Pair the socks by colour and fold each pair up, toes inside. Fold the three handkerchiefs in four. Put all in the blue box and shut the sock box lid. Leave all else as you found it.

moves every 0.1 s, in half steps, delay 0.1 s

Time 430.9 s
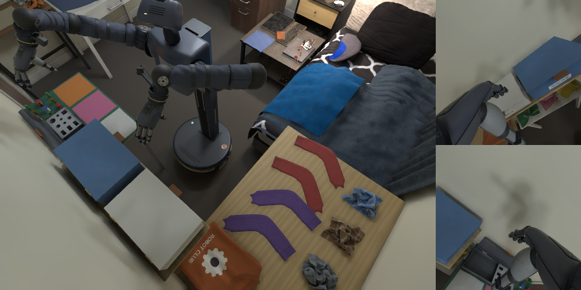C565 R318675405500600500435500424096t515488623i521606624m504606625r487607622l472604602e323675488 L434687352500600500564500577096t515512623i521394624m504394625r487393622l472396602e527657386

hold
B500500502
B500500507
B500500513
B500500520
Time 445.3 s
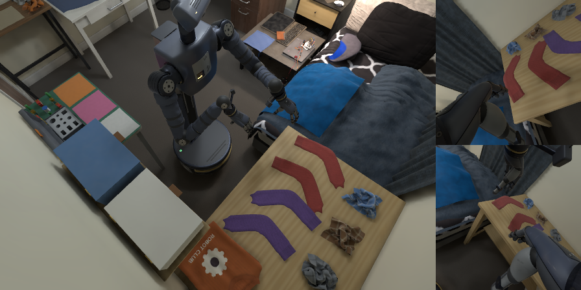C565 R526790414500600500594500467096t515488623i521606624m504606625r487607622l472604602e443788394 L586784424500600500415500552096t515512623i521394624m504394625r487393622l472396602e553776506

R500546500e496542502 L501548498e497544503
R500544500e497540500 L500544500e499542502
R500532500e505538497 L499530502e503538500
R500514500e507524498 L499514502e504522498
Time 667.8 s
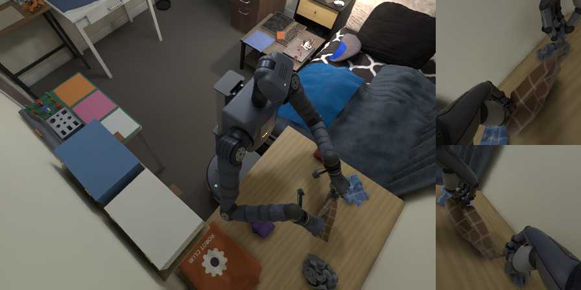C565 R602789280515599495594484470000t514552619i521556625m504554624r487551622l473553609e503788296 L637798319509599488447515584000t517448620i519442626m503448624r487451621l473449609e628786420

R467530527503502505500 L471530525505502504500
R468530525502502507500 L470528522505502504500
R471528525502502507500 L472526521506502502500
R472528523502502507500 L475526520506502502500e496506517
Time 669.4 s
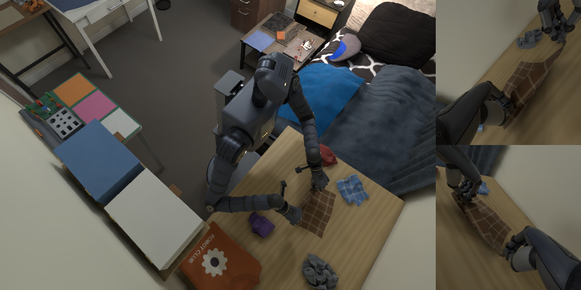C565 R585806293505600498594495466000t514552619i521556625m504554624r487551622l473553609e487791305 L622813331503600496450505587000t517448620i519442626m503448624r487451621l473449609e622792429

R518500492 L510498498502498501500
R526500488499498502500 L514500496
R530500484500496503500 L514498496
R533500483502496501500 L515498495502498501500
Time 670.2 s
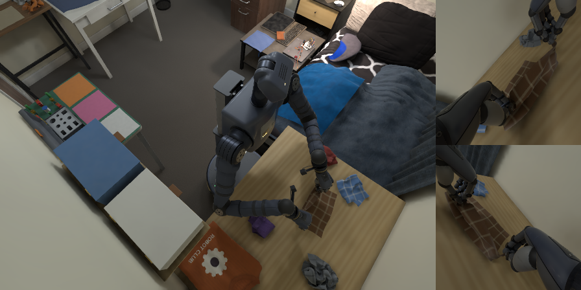C565 R596805287502600499595498470000t514552619i521556625m504554624r487551622l473553609e500791300 L627812329501600498448503586000t517448620i519442626m503448624r487451621l473449609e624791427

R544502477500494500500 L525500490502498501500
R544506477499496502500 L526504488
R545512478500496503500 L528508489502498501500
R545520478500494503500 L530510489502498501500
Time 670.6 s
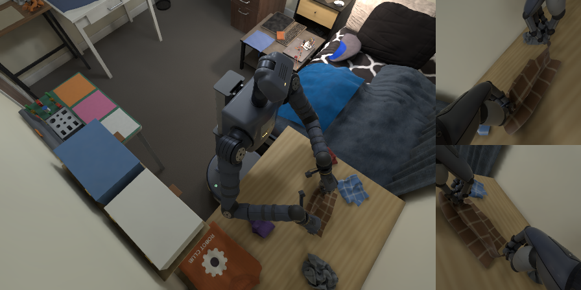C565 R606806282501600500596499474000t514552619i521556625m504554624r487551622l473553609e509790297 L633813327501600499447501585000t517448620i519442626m503448624r487451621l473449609e626789425

R544524477500494503500 L529514488503498503500
R541526477502494501500 L526516488
R538526480500494500500 L525518490
R533528483499494502500 L523518491503498500500
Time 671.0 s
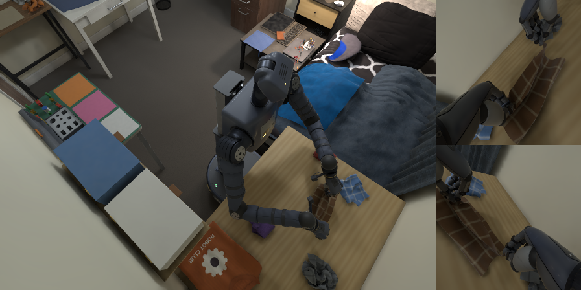C565 R615811277498600501598502478000t514552619i521556625m504554624r487551622l473553609e518788296 L639816324499600501446498584000t517448620i519442626m503448624r487451621l473449609e627788423

R530528486499496502500 L521518491
R527530487500496500500 L518520492
R523532488500494500500 L515522495
R519530490 L514522496502498501500
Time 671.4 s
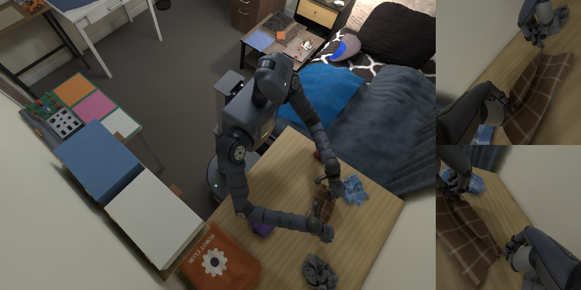C565 R623819274497600501598503483000t514552619i521556625m504554624r487551622l473553609e526786296 L644821322499600503445497583000t517448620i519442626m503448624r487451621l473449609e627787421

R516528493500496500500 L512522495
R512526495500496500500 L511518496
R510520495 L507514498
R505510497 L503508500
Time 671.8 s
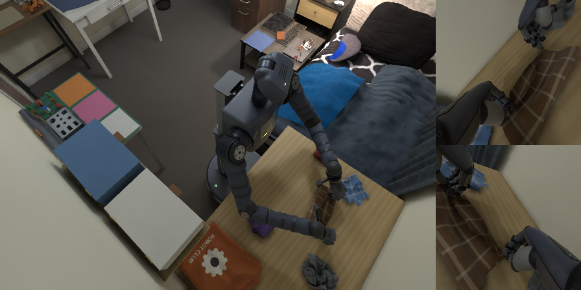C565 R626824272497600501599504485000t514552619i521556625m504554624r487551622l473553609e528786297 L647825321498600503444496583000t517448620i519442626m503448624r487451621l473449609e627787420

hold
hold
hold
hold
R500500500500498500500
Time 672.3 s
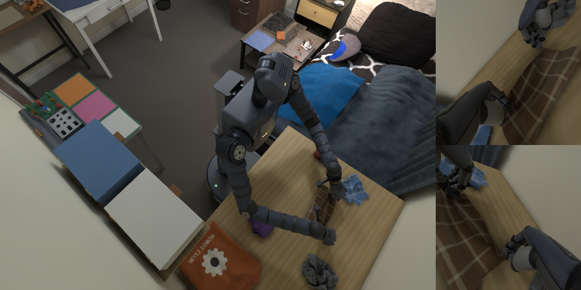C565 R627826272497600501599503485000t514552619i521556625m504554624r487551622l473553609e529786297 L647826321499600503444496583000t517448620i519442626m503448624r487451621l473449609e627788420

hold
R498496499 L500498500
R496486502 L499490502
R493474505500502500500 L496482502
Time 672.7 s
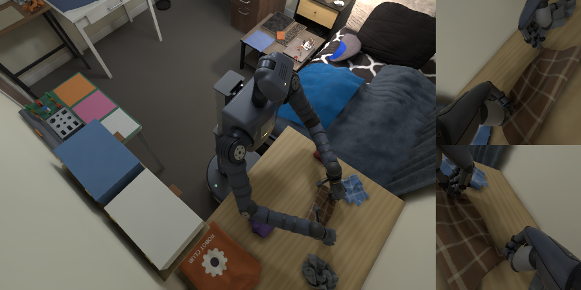C565 R626824272497600501599503486000t514552619i521556625m504554624r487551622l473553609e529786297 L647825321498600503444496583000t517448620i519442626m503448624r487451621l473449609e627787420

R488468508 L495478503498500499500
R485464508498502499500 L493476505
R482460511 L491474508
R480460514501502498500 L488472508498502499500e510494506
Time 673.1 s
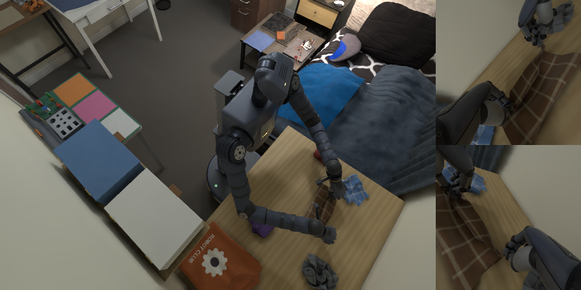C565 R623817274498600500599502485000t514552619i521556625m504554624r487551622l473553609e526786295 L645820322499600503444497583000t517448620i519442626m503448624r487451621l473449609e628787420

R477462515501504498500 L487472510
R473464516500504497500 L484474510
R469468518 L482478511498500499500
R465472520500504500500 L478482513
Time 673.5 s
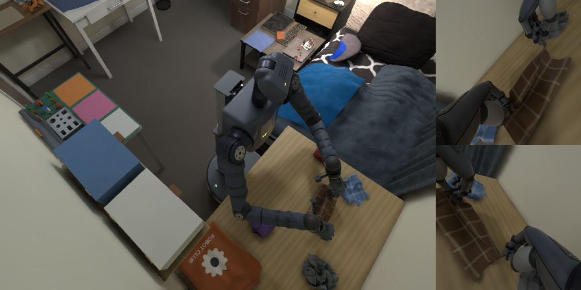C565 R619810277500600500598500482000t514552619i521556625m504554624r487551622l473553609e522786295 L643815324500600502445499584000t517448620i519442626m503448624r487451621l473449609e629787422

R459476526500506500500 L473486519500502500500
R450482531500504500500 L468488522
R443486533500504500500 L462490526500502500500
R448490529500506500500e457512513 L465494523
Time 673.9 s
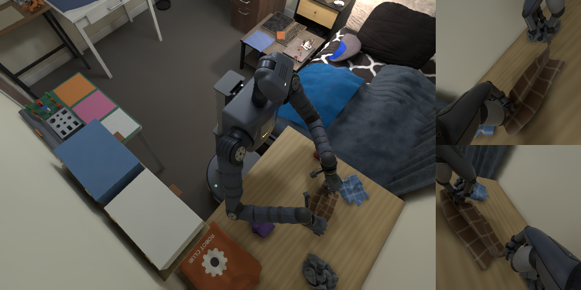C565 R607804284500600499598499478000t514552619i521556625m504554624r487551622l473553609e511789296 L635811329500600501446500584000t517448620i519442626m503448624r487451621l473449609e627788426

R469500518e475510513 L479502516500502500500
R492516503 L495512506
R512540492 L508532497
R526554485502498501500 L515544492
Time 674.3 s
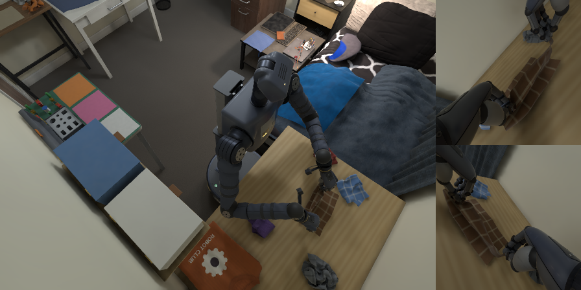C565 R604808285500600500597500477000t514552619i521556625m504554624r487551622l473553609e507791298 L633815331501600501447500585000t517448620i519442626m503448624r487451621l473449609e626790428

R528550482502498501500 L516538490502500501500
R528540482500496503500 L516528490
R528536482 L518522489502500501500
R530532481 L519520490
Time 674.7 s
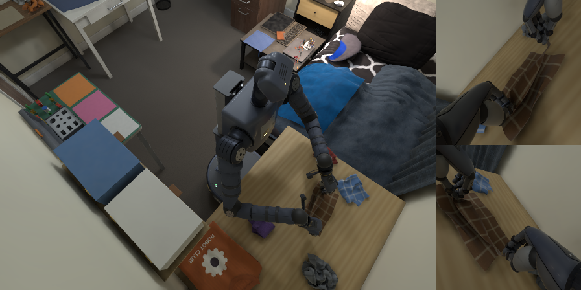C565 R610818281498600501598502479000t514552619i521556625m504554624r487551622l473553609e512791299 L637822328499600502447498585000t517448620i519442626m503448624r487451621l473449609e625790427

R531528479499498502500 L520516489
R530524481 L519514490502500501500
R528520482502498501500 L518510489
R527516484 L515508489
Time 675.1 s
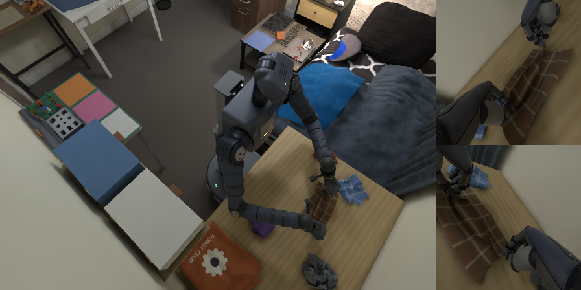C565 R617824277497600501598503480000t514552619i521556625m504554624r487551622l473553609e519790299 L641825326498600503447497585000t517448620i519442626m503448624r487451621l473449609e626789425

R523512485 L513506490
R518510489499498502500 L511502494
L505500497
L503500500502500501500
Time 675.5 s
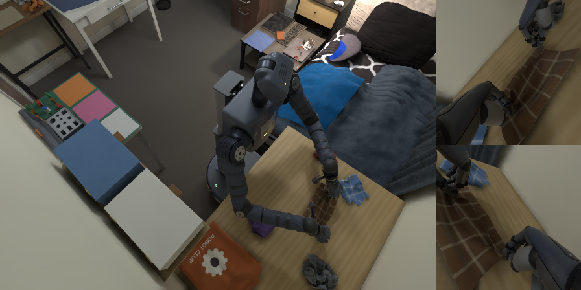C565 R621826275496600501598504481000t514552619i521556625m504554624r487551622l473553609e523789298 L643826324499600503447497585000t517448620i519442626m503448624r487451621l473449609e626789424

hold
R500500500
hold
R501500498t504516491i499484493m500493497 Lt502482490i501521491
R503500497t503506497i500490496m500497499r500503500l499503500 L505502497t501492496i501515494m501502498r500496500l499497500
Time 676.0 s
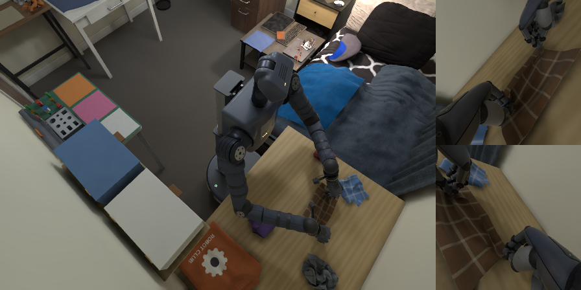C565 R621826275496600501598504481000t514552619i521556625m504554624r487551622l473553609e523789298 L643826324498600503447496585000t517448620i518442626m503448624r487451621l473449609e627788423

R505500494t502489503i500500499m500504500r500507500l499508500 L510502495t499508502i502505497m501496500r500492500l499492500
R507502492t501478505i500508500m500509501r500513500l500510500 L511500494t498522504i501493500m501488501r500485501l500489500
R508500494t501479506i500507501m500507502r500508500l500507500 L512500492t498519504i501498499m500492501r500492500l500494500
R510498495t501478503i500513500m500511501r500508499l500509500 L509498492t498524503i502489500m500486501r500489500l500492500
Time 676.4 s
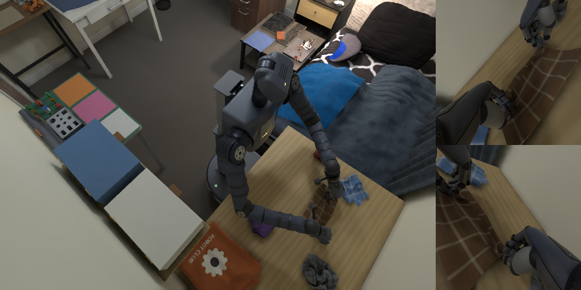C565 R622826273496600501598504481012t515534623i521562625m504561625r487562622l472562609e525788298 L646826323498600504447496585011t515465623i520438626m504439625r487438622l472439609e627788422

R508496494t500491501i500506500m500506500r500506500 L507496492t500508501i502495499m500494500r500496500l500493500
R507496495t500493500i500507500m500508500r500509500l500509500 L507496492t500508500i500491500m500492500r500491500l500490500
R507492495t500498500i500503500m500504500r500506500 L508492494t500503500i500496500m500497500r500495500
R508486494t500496500i500505500m500505500r500506500l500506500 L508486494t500505500i500495500m500495500r500494500l500493500
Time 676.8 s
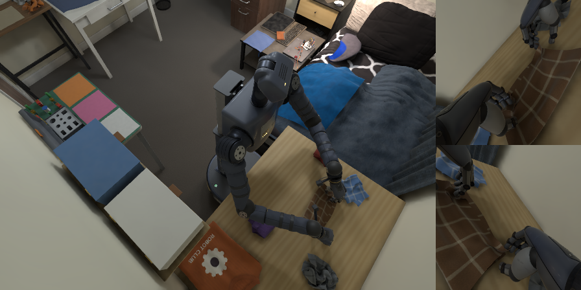C565 R624825272496600501598504481031t515524624i521570625m504569625r487569622l472571609e526787297 L647826321498600504447496585030t515476624i521431625m504430625r487431622l472430609e628787420

R507482492500502497500t500496500i500504500m500504500r500504500l500504500 L509482492t500505500i500496500m500496500r500495500l500494500
R507478492t500494500i500505500m500506500r500506500l500506500 L508478494498504499500t500508500i500492500m500492500r501492500l501492500
R505476491498502496500 L508474497498510499500l500493500
R505470488498502493500 L510468495497512497500r500496500l500496500
